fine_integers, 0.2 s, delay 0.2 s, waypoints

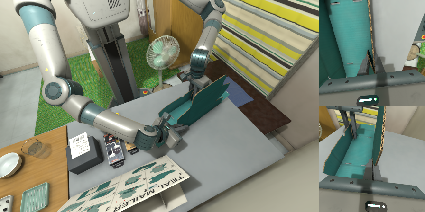R 695 25 41, -3 79 -62, 100 1 -3, 2. L 567 205 19, 0 1 -100, -100 -7 0, 18. Base. Camera 916 -241 661, -51 31 -80, 58 81 -6
69512,2513,4122,-16714,-16683,-7851,221,56665,20501,1911,-22930,21367,32,1804,0,0,0

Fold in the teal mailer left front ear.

69517,2486,3986,-16715,-16729,-7921,17,58467,20437,1911,-22990,21338,36,4708,-58,-36,8
